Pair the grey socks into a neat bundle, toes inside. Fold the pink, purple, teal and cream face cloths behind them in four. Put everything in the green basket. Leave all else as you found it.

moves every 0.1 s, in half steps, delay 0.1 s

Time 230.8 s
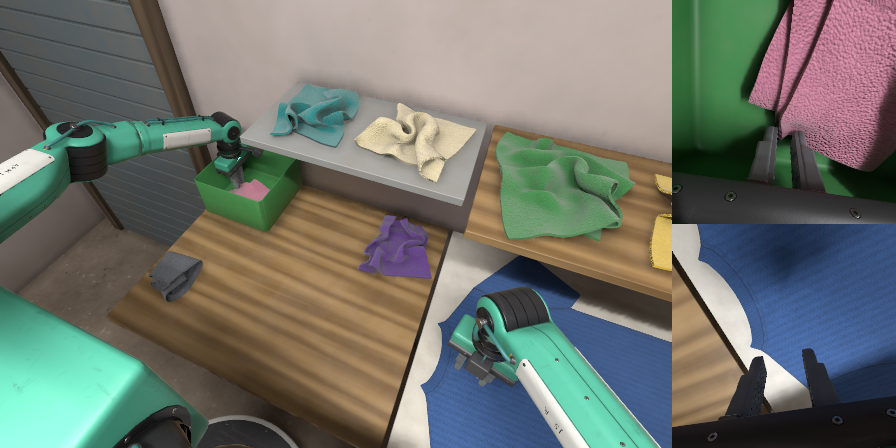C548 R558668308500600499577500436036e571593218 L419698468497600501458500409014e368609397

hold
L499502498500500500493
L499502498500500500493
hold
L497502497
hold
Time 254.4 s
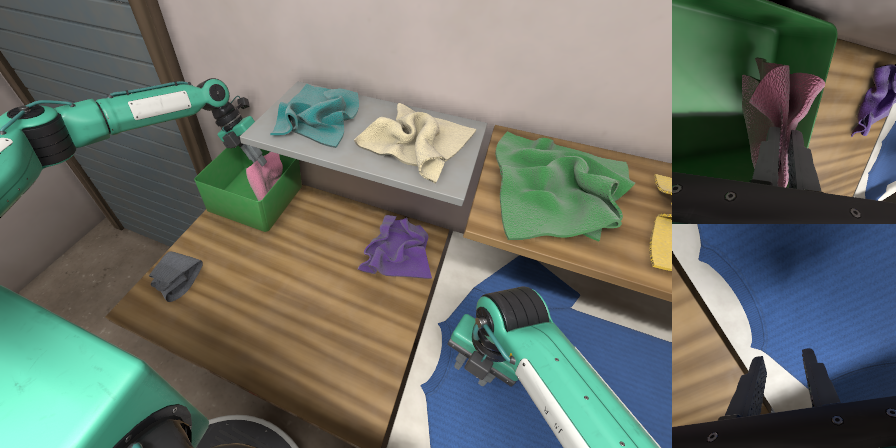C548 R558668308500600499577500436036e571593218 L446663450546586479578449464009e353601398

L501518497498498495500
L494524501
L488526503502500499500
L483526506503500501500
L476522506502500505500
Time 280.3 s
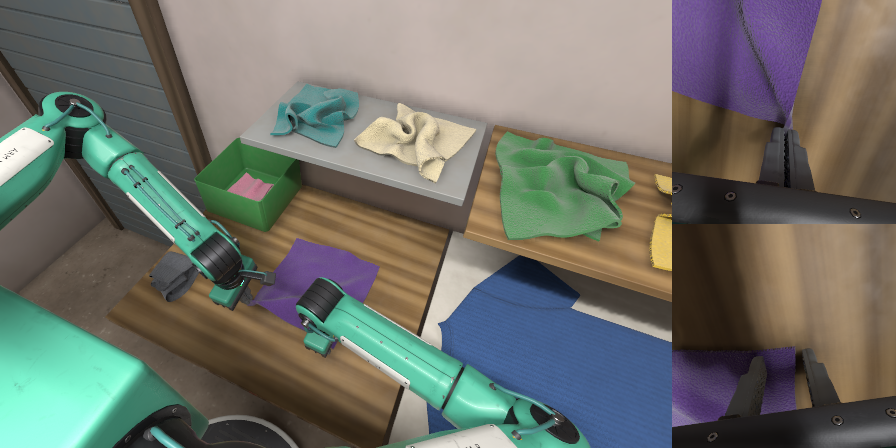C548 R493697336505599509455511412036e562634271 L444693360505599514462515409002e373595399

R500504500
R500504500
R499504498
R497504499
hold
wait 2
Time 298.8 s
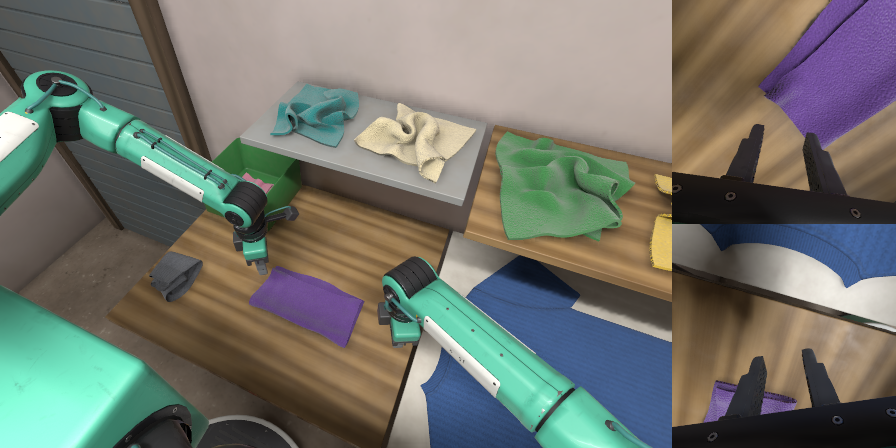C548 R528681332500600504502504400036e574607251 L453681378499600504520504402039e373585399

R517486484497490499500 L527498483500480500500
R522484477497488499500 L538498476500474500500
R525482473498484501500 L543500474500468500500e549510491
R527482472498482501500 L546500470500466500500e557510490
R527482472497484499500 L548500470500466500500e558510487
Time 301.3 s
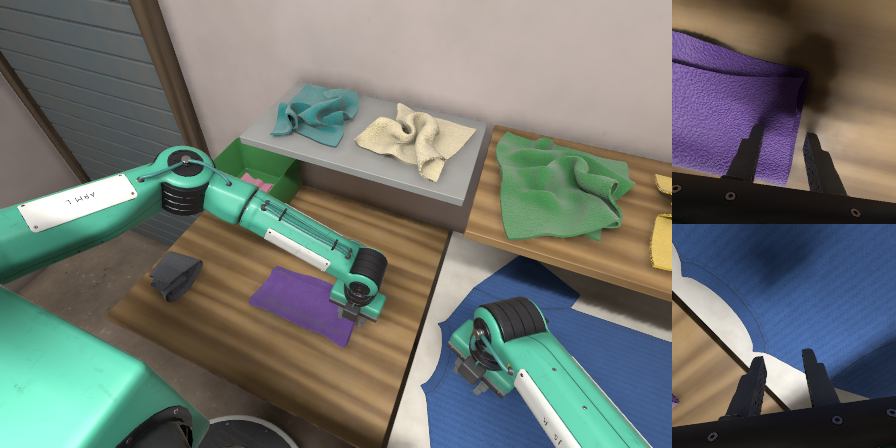C548 R557670306500600500561500421036e571591217 L506697349489599505590512459039e430606371

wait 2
L497500499
L497504499
L497504499
L497504499
L496504500
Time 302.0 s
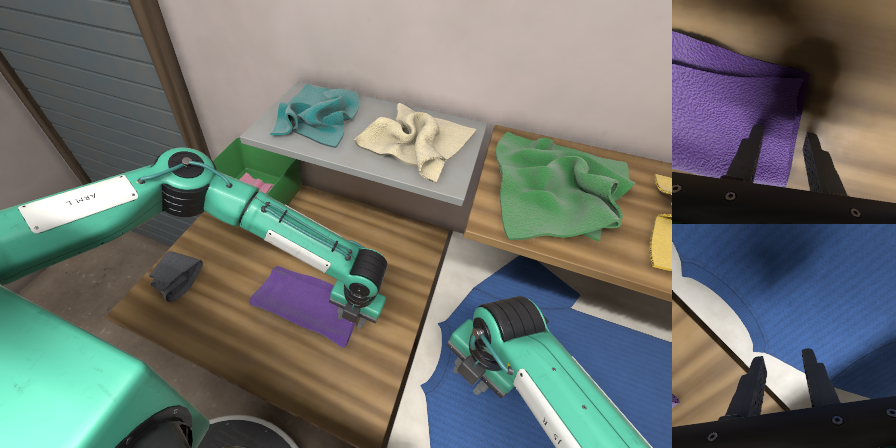C548 R557670306500600500561500421036e571591217 L506698349489599505590512459039e430607371

L496504500
hold
L497502499
hold
L498502501
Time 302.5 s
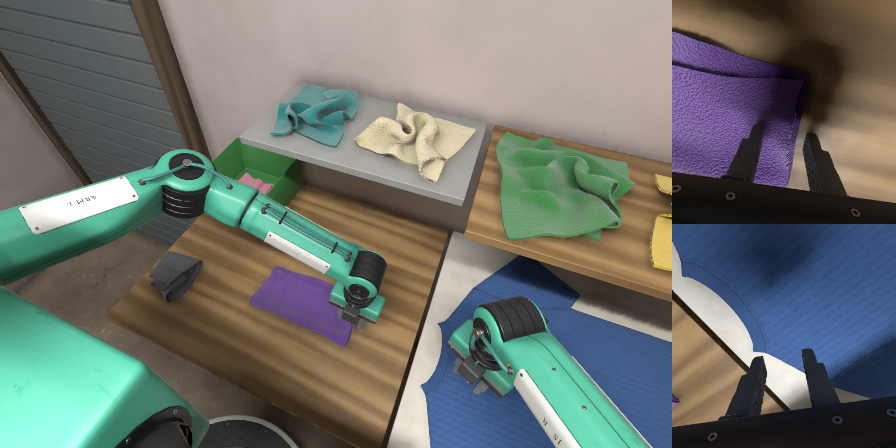C548 R557670306500600500561500421036e571591217 L506700349489599505590512459039e430607371

hold
L496502500
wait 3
L497502499500500500494
hold
L497504499
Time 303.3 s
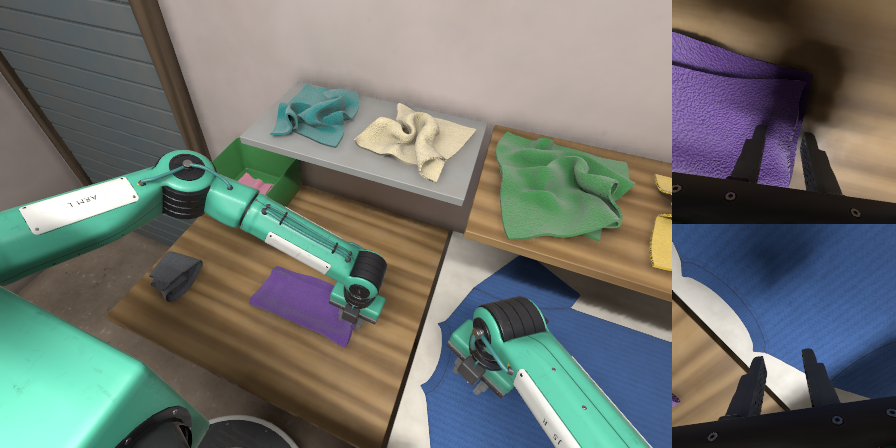C548 R557670306500600500561500421036e571591217 L506700349488599505590513459034e430608370

hold
L497502499499500498492
hold
hold
hold
L499502498499500498493
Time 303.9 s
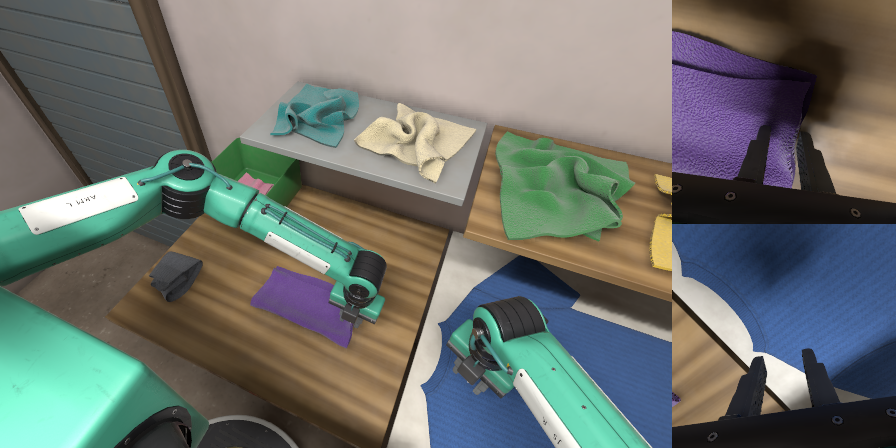C548 R557670306500600500561500421036e571591217 L506700349488599505590512459026e430608371

hold
L497504499
hold
L497504499500500500492
L497502499
hold
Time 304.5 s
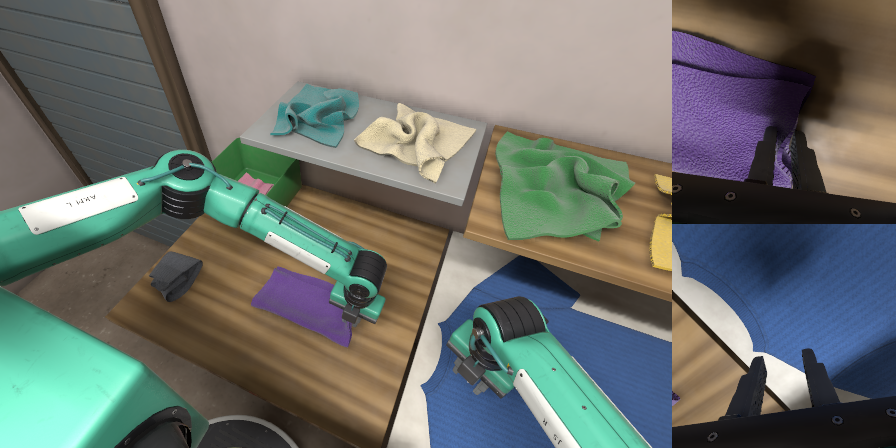C548 R557670306500600500561500421036e571591217 L506699349489599505590512459015e430608371

hold
L498504501499500498493
L498504501499500498493
L497504499502500499495
L497502499502500499495
L498502501500500500495
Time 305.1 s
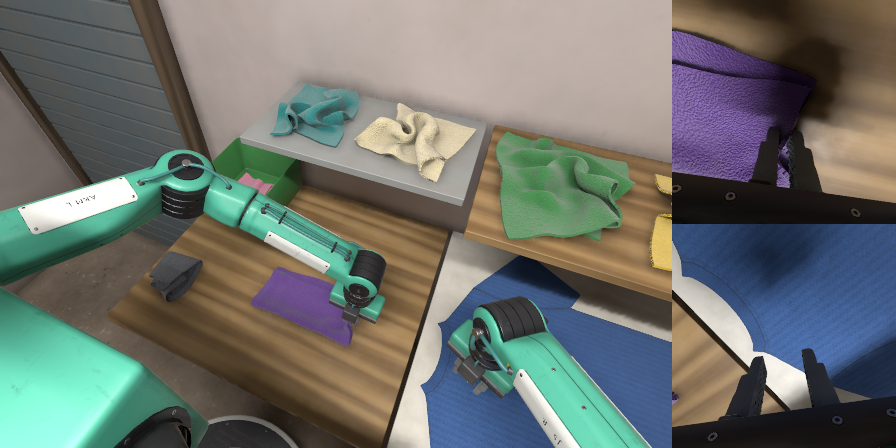C548 R557670306500600500561500421036e571591217 L506699349489599505590512459009e430608371

hold
L497504499
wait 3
L496496500499500498500
L494492501498500496500
L492484501498500495500
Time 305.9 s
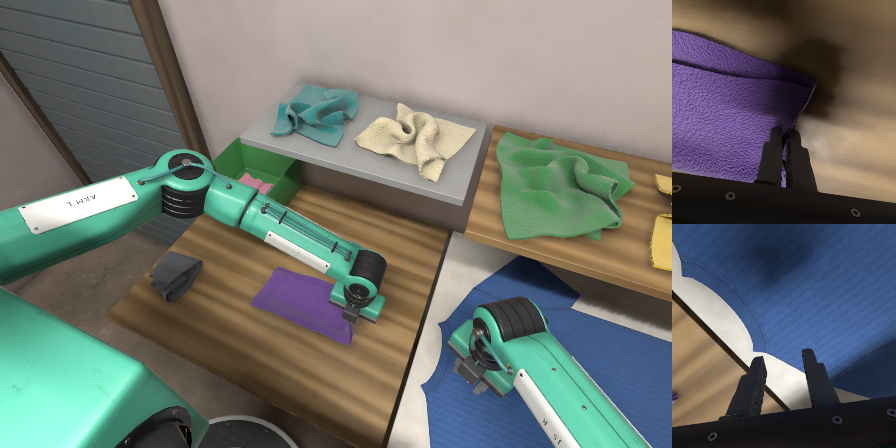C548 R557670306500600500561500421036e571591217 L506699349489599505590512459005e429607371

L488470503497500493500
L485462505496500491500
L483460506495500489500
L481462506495500489500
L479466507495500489500
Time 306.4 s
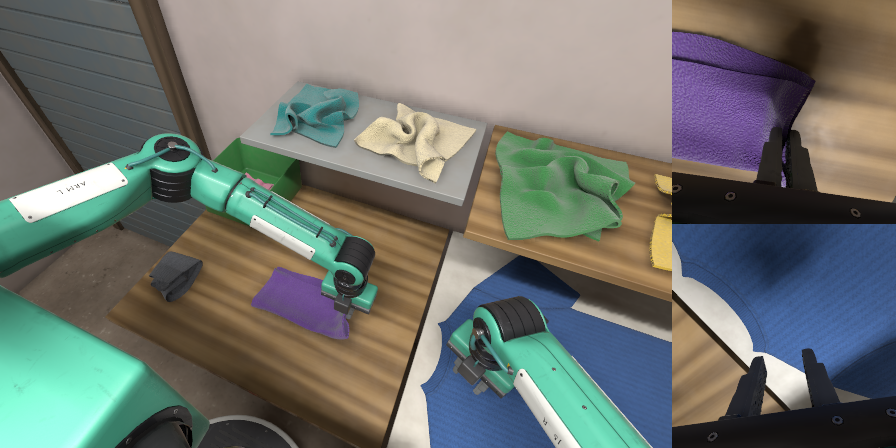C548 R557670306500600500561500421036e571591217 L503691350497600501591504459005e422603378

L476466511494500487500e461478531
L474466512493500485500
L470468511493500485500
L468470512493500485500
L466472513493500485500
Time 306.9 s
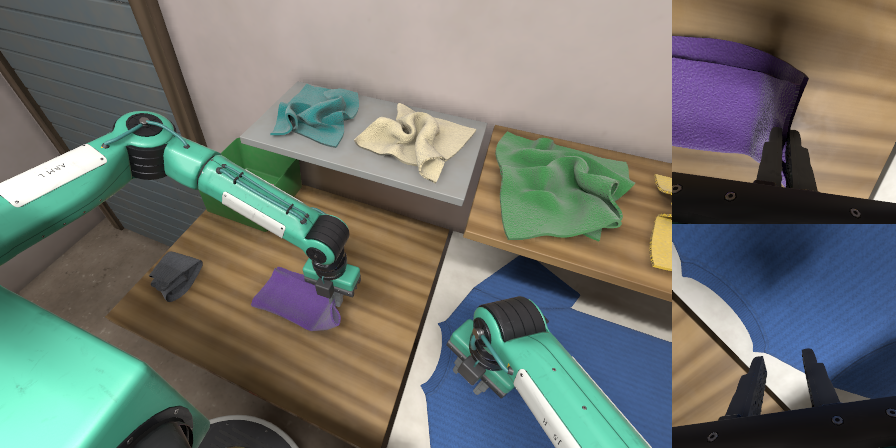C548 R557670306500600500561500421036e571592216 L497683353509600496591490459005e409598387

L465474514493500485500
L465482514493500485500
L464488517493500485500
L464494517493500485500
L463496515493500485500e437510516
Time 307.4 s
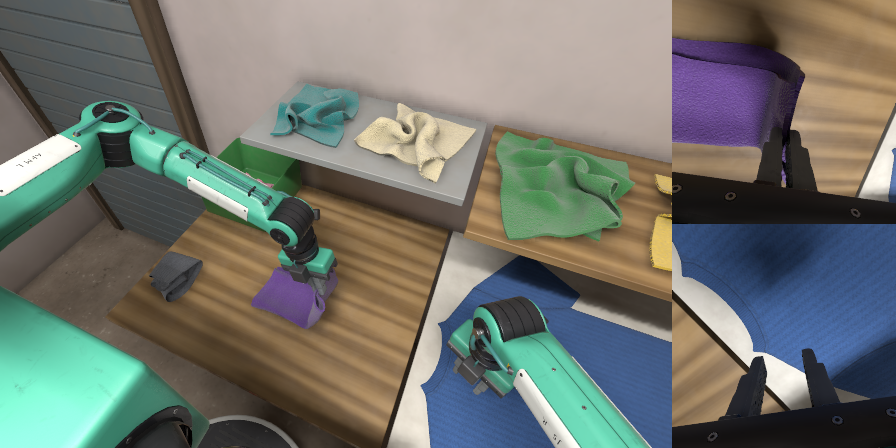C548 R557670306500600500561500421036e571592216 L488677357522597490588476460005e392597395

L463500515493500485500e438508513
L461502516493500485500
L461502516493500485500
L462502517493500485500
L463502515493500484500
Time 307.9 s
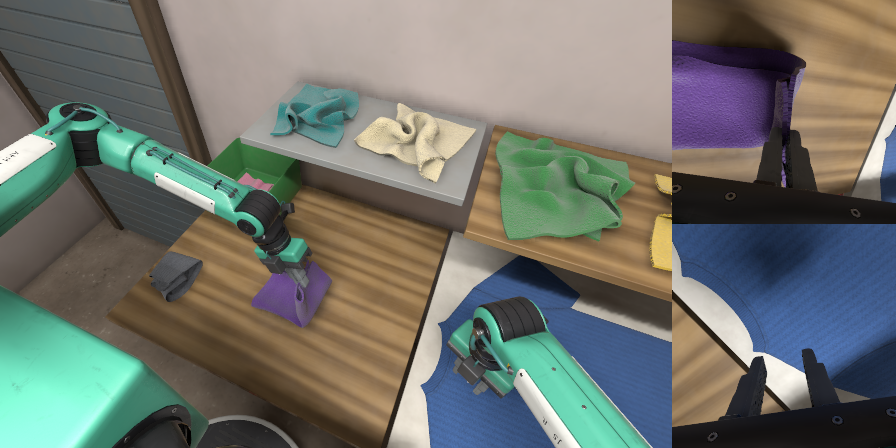C548 R557670306500600500561500421036e571591217 L478677362535592484584461462005e373600398

L465504514493500484500
L464508517493500485500
L464512517493500485500
L465516514493500485500e444518493
L466520513493500485500
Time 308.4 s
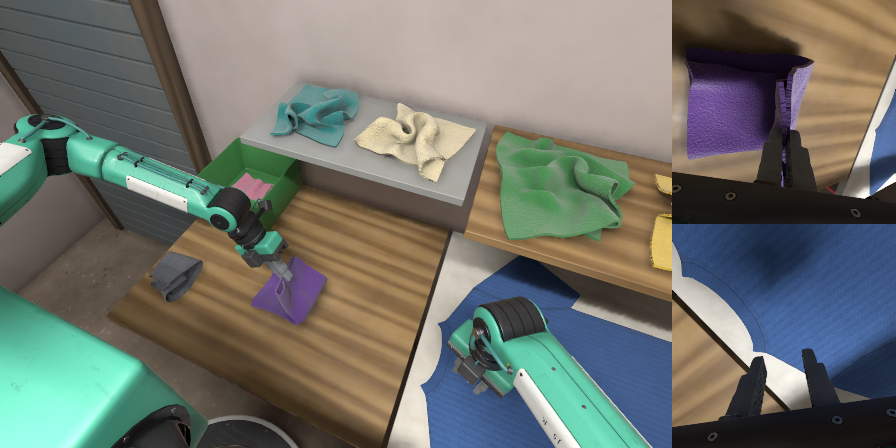C548 R557670306500600500561500421036e571591216 L468680366548585478577447465005e355606398

L469522514493500485500
L471524513493500485500
L473526512494500487500
L475528509494500487500
L481528506495500489500
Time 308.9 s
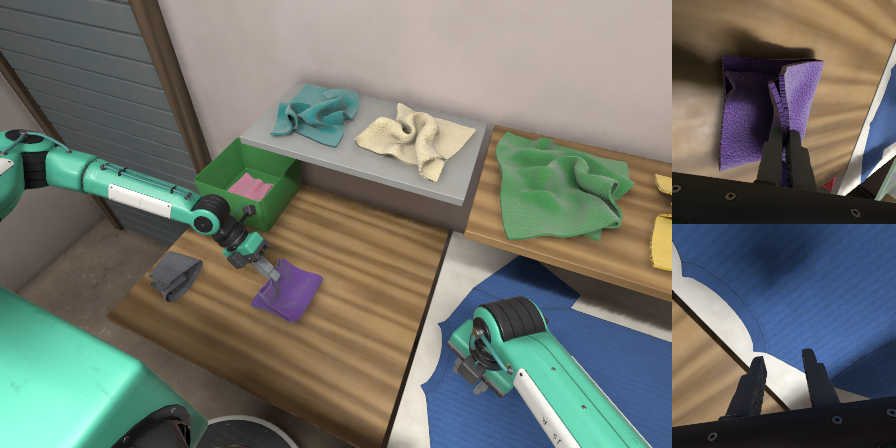C548 R557670306500600500561500421036e571591216 L460686370558577473570436468005e341612394

L485524507499498492500
L490516502499500494500
L492510501498500496500
hold
L497500499
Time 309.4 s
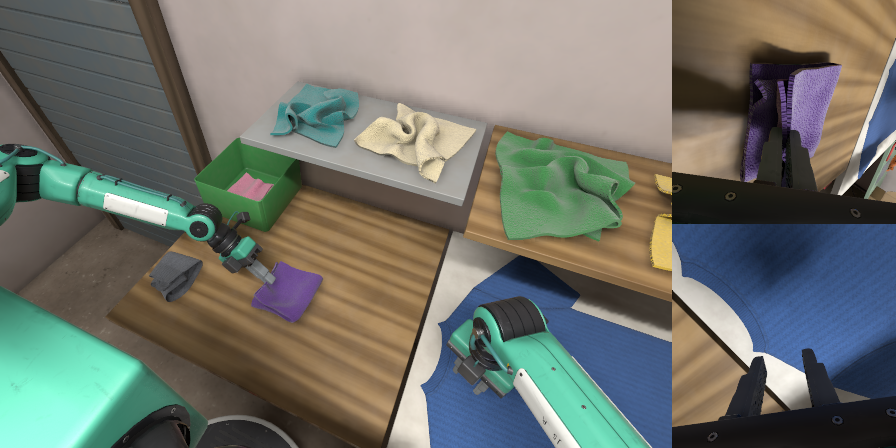C548 R557670306500600500561500421036e571591216 L457692372563572471565430470005e336618391

hold
hold
L497498499500500500520
hold
hold
hold
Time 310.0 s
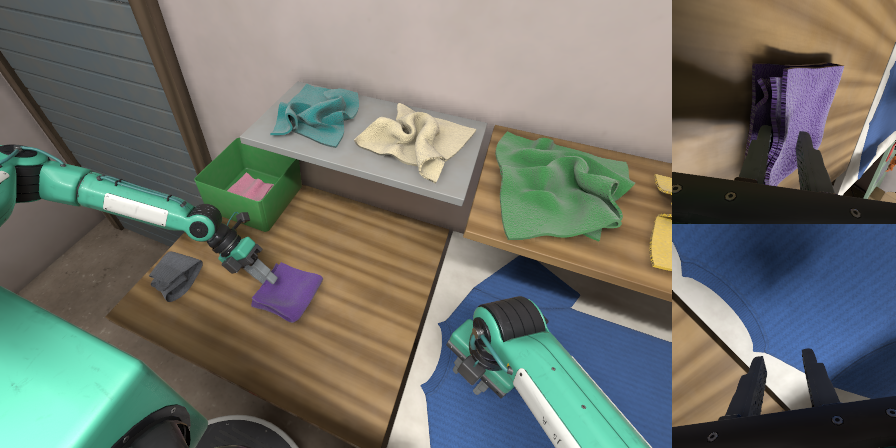C548 R557670306500600500561500421036e571591217 L457693372563572471565431470025e336618391

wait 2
L494498501
L486496504
L475492509e481490498
L468488512500500500503e474486496
L470486511502500504500
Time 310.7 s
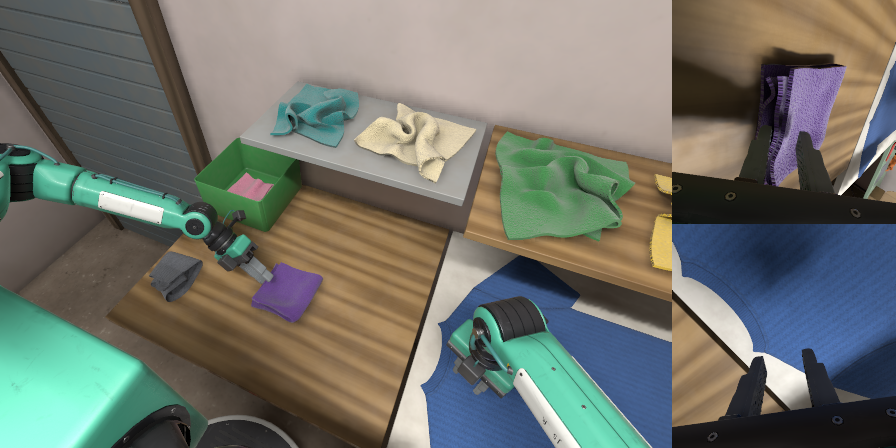C548 R557670306500600500561500421036e571591217 L453692374563572471565431470027e333617391

L476486506505500511506
L483486506508500518500
L488486503512500525507
L489488500513500529500
L490486502513500529505
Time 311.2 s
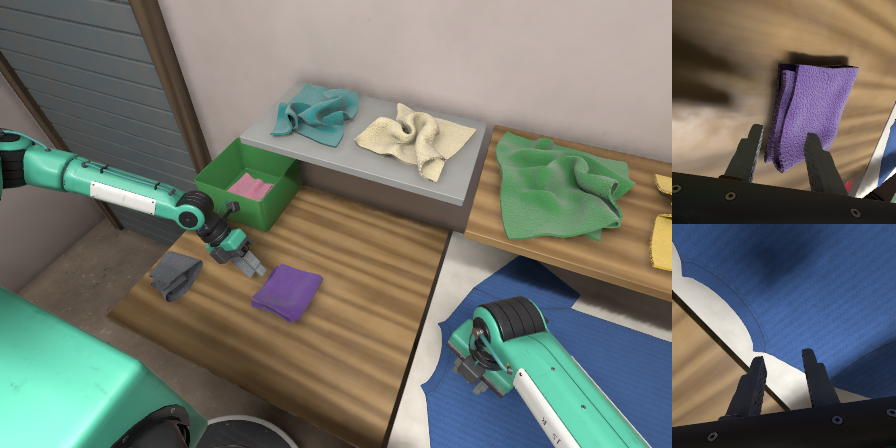C548 R557670306500600500561500421036e571591216 L448688376551583477576444466041e333609393

L490486502512500527500
L492484501511500524500e540466515
L494488501507500516500e531476510
L496494500504502509500e520486506
hold
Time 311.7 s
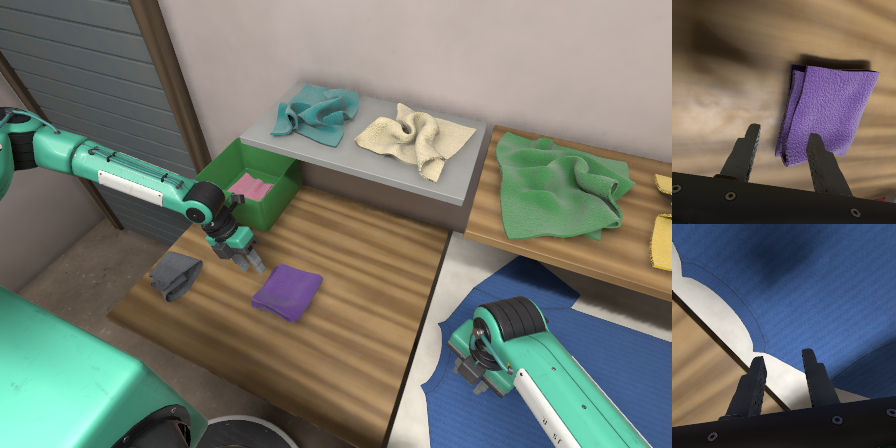C548 R557670306500600500561500421036e571591217 L447685376533593486585464462046e342600397

L497496499501500502503
hold
hold
hold
hold
L501500497
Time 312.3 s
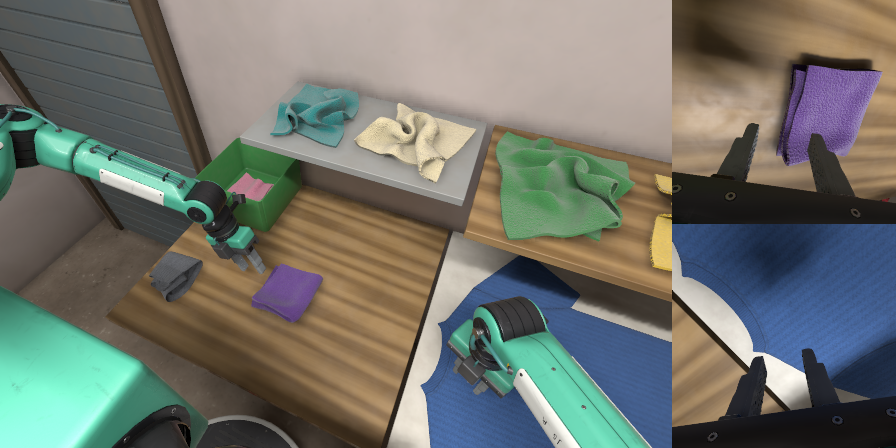C548 R557670306500600500561500421036e571591216 L447685376531594486586466461049e344599397

L505500496501500502500
L513502494502500504500
L519504494503500507500
L523508492504500509500
L522512490504500509500
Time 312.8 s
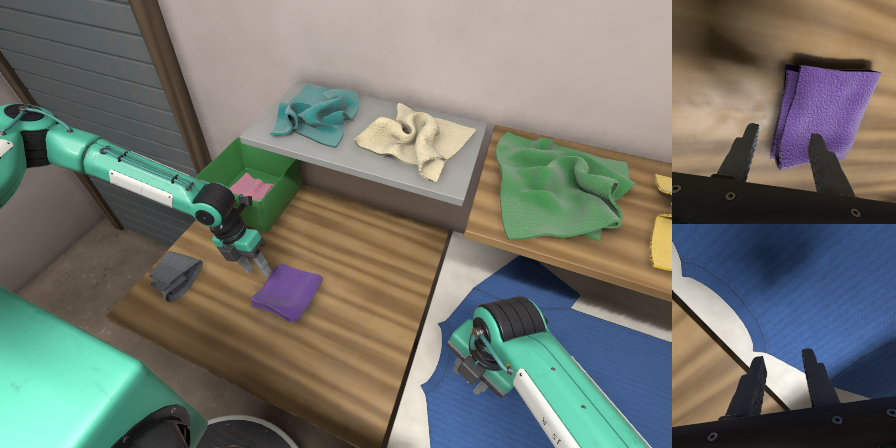C548 R557670306500600500561500421036e571591216 L450686375527595487587470461049e349600398

L517514490504500509500
L511516495504500509500
L506520495
L503524497
L501524497
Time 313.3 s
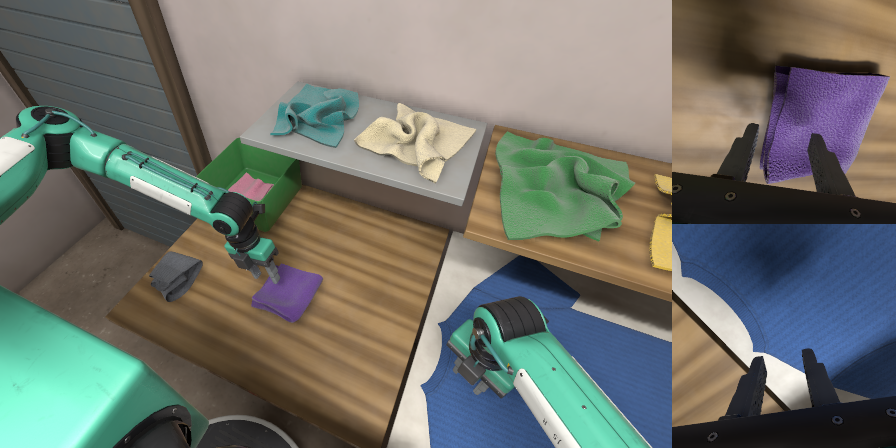C548 R557670306500600500561500421036e571591216 L455691374521597490589477460049e359601399

L501522497
L499516498
L498510501
hold
hold
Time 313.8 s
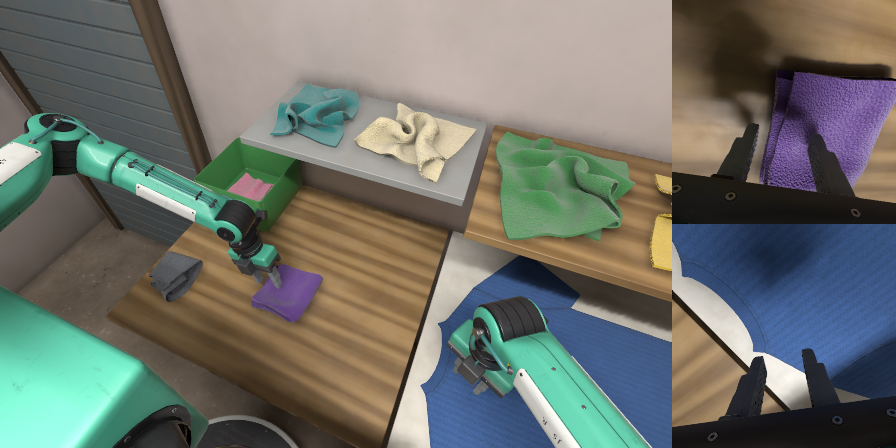C548 R557670306500600500561500421036e571591216 L455696374521597490589477460049e360605398

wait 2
L499502498
L499504498
L499504498
L499504498
L499504498
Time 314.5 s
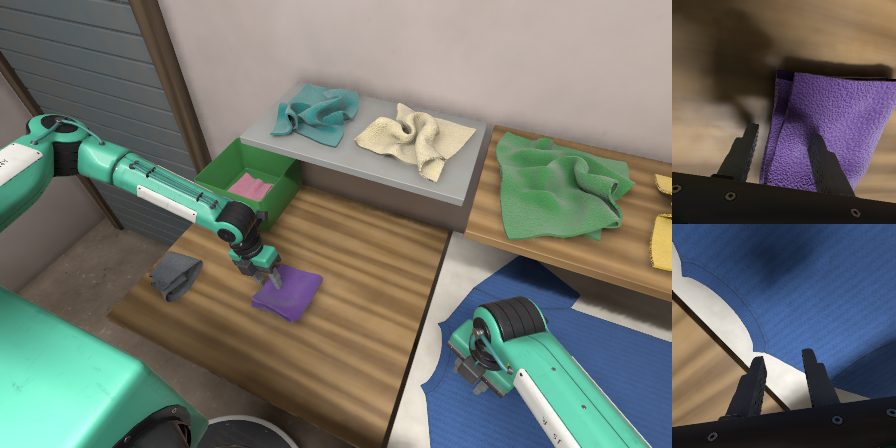C548 R557670306500600500561500421036e571591216 L455697373521597490589477460049e361606398

L499504498
L499504498
L499504498
L499504498
hold
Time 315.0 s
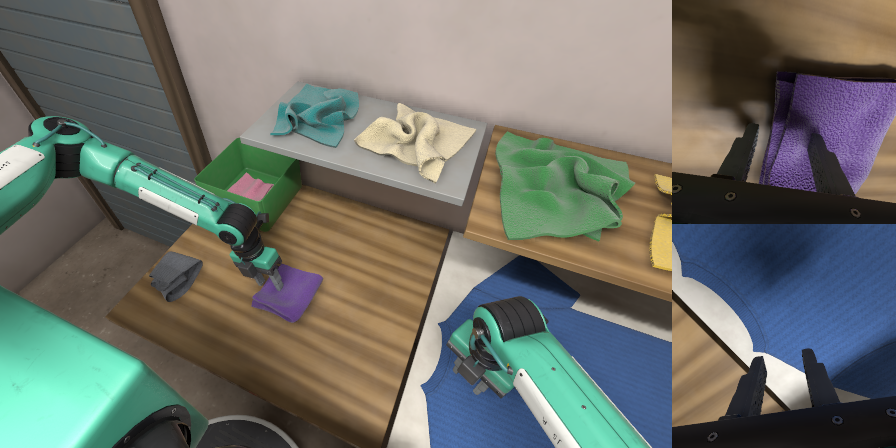C548 R557670306500600500561500421036e571591216 L456698373521597490589477460049e361607398

L497502499
L497502499
hold
L497504499
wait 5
L499504498499500498493
L499504498498500495500
L499502498497500493487
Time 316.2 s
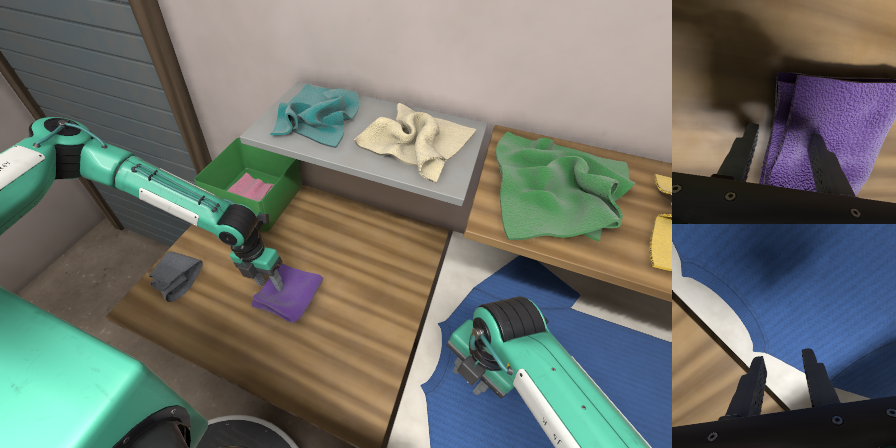C548 R557670306500600500561500421036e571591217 L456699373521597490589477460049e361607398

L497502499497500493500
L497502499497500493492
L497504499497500493500
L497504499497500493492
L497504499497500493500
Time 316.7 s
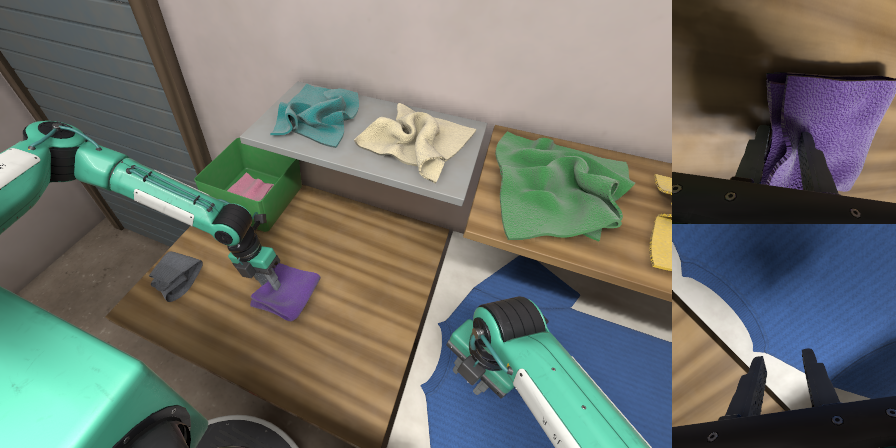C548 R557670306500600500561500421036e571591217 L456699373528595487587469461029e357609397

L497504499497500493490
L497502499497500493490
L497506499498500495490
L497506499498500496490
L495504498500500500491
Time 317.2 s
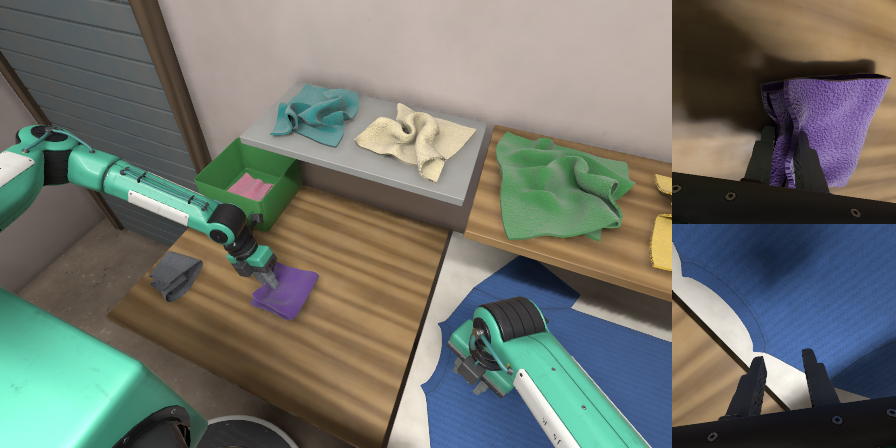C548 R557670306500600500561500421036e571591217 L456699373534593485584462461018e353611397

L497504497501500502491
L497506497498500501491
hold
hold
L497506499501498502500
